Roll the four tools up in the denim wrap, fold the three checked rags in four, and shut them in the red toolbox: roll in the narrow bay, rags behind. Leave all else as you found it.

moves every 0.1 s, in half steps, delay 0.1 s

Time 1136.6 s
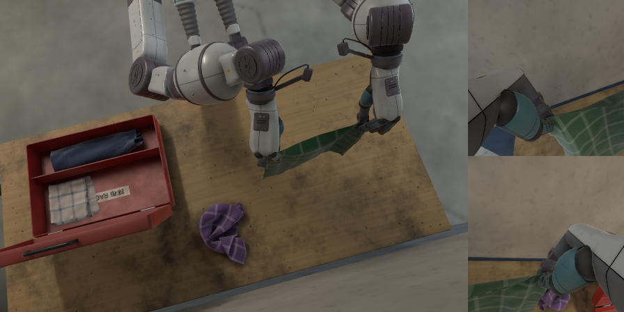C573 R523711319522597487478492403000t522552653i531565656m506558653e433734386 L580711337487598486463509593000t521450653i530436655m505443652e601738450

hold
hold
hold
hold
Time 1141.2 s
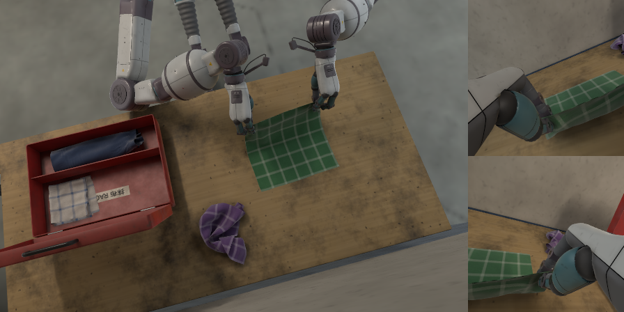C573 R507773362522594474487476404000t522552653i531564655m506558653e398787400 L566776382492596473464522591000t521450653i530436655m505443652e620784503

hold
hold
R497504493e496490495
Re488480492
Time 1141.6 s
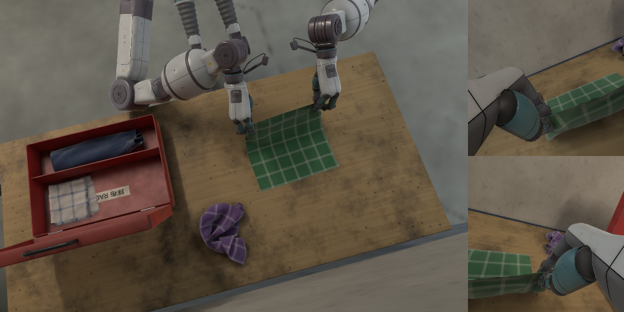C573 R507772362522594474487476404000t522552653i531564655m506558653e398787400 L566775381492596473464523591000t521450653i530436655m505443652e620784502

Re485472490
R499498502
hold
hold
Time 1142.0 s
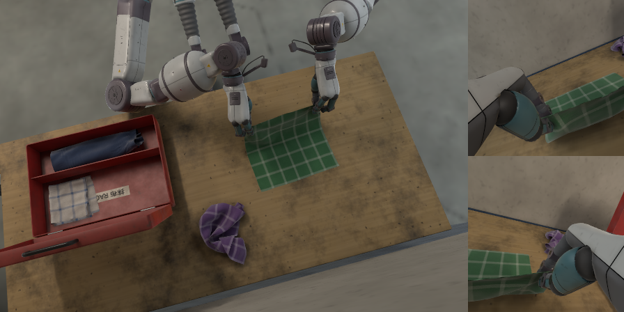C573 R507772361522594474487477404000t522552653i531564655m506558653e396783398 L566775380492596473464522591000t521450653i530436655m505443652e620784502

hold
hold
hold
hold
